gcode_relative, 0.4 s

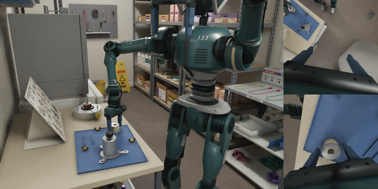R 353 -303 34, 1 2 -100, 98 19 1, 73. L 520 190 564, 0 0 -100, 0 100 0, 110. Base. Camera 1070 621 594, -67 -67 -31, -71 71 0

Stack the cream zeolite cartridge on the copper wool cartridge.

T1 G91 G1 X0.0 Y0.0 Z0.0 A0.0 B0.0 C0.0 S39.1
